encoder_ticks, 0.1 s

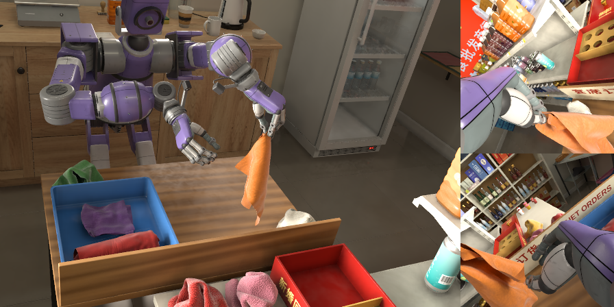R joints 118 22 -82 108 27 -72 155, 613 98 238, 46 79 -41, 82 -56 -15, 27, tips 15 26 124, 21 68 125, 4 68 125, -13 69 121. L joints 146 5 -97 32 58 -100 54, 692 211 343, -10 29 -95, -72 -68 -14, 0, tips 16 -40 125, 23 -52 126, 4 -48 126, -13 -47 121. Torso joints 340. Base. Camera 1634 -404 927, -75 41 -52, 39 91 16
3385,2298,1120,3276,2350,1223,3808,27,15,26,124,21,68,125,4,68,125,-13,69,121,3706,2110,949,2408,2704,905,2661,0,16,-40,125,23,-52,126,4,-48,126,-13,-47,121,340,0,0,2048

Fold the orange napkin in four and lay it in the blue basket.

3343,2232,1142,3240,2271,1159,3808,27,15,26,124,21,68,125,4,68,125,-13,69,121,3706,2110,949,2407,2704,905,2661,0,17,-62,117,20,-38,121,5,-42,123,-13,-47,121,340,0,0,2048
